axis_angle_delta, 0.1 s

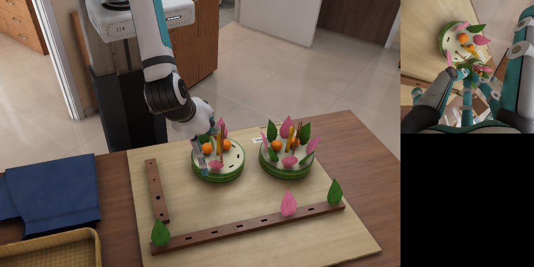R 590 31 221, -27 51 -82, 31 85 43, 5, tips 0 -7 146, 112 -36 130, 7 10 147, -7 11 147, -108 -35 133. Base. Camera 1191 -288 818, -67 34 -67, 46 89 -1

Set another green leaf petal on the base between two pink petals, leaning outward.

position: -1.4 -0.6 -1.5; rotation: 0.00 0.01 1.00 9.0; gripper: 0.0; thumb: 0.0 0.5 -0.3; index: 0.2 0.0 -0.1; middle: -0.3 -0.4 -0.2; ring: 0.2 -0.2 -0.2; little: -0.4 -0.1 -0.4
base: 0.0 0.0 0.0
